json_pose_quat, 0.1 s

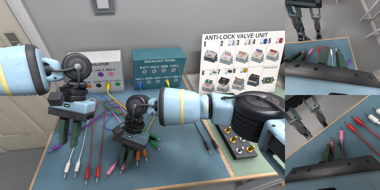R 352 61 16, -63 25 -74, 37 93 0, 11. L 367 208 148, -65 15 -75, 24 97 -1, 23. Base. Head 0 46. Camera 193 -1 515, 70 0 -72, 0 -100 0
{"right": {"position": [0.352, 0.061, 0.016], "rotation": [0.354, -0.174, -0.917, -0.067], "gripper": 0.011}, "left": {"position": [0.367, 0.208, 0.148], "rotation": [0.352, -0.112, -0.928, -0.040], "gripper": 0.023}, "base": [0.000, 0.000, 0.000], "head": [0.000, 0.800]}

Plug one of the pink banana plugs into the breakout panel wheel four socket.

{"right": {"position": [0.353, 0.060, 0.016], "rotation": [0.351, -0.175, -0.918, -0.066], "gripper": 0.000}, "left": {"position": [0.360, 0.202, 0.153], "rotation": [0.352, -0.125, -0.927, -0.044]}}
